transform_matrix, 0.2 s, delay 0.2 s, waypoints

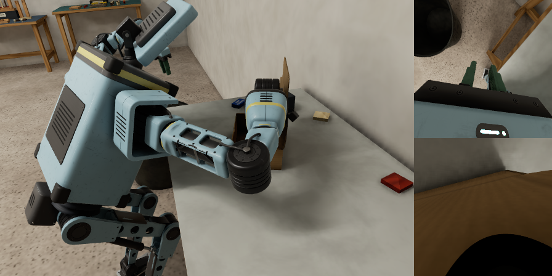R 406 -393 840, -1 0 -100, -71 -71 0, 57. L 427 290 944, 17 -1 -99, -1 -100 0, 30. Base. Camera -210 -986 1396, 47 72 -51, 81 -58 -7
right matrix: 0.707 -0.707 -0.006 0.406 -0.707 -0.707 0.000 -0.393 -0.004 0.004 -1.000 0.840; gripper: 0.057
left matrix: 0.986 -0.012 0.168 0.427 -0.012 -1.000 -0.005 0.290 0.168 0.003 -0.986 0.944; gripper: 0.030
base: 0.000 0.000 0.000

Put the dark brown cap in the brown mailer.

right matrix: 0.708 -0.706 -0.002 0.406 -0.706 -0.708 0.001 -0.393 -0.002 0.000 -1.000 0.820; gripper: 0.068
left matrix: 0.986 -0.012 0.168 0.427 -0.011 -1.000 -0.006 0.290 0.168 0.004 -0.986 0.943
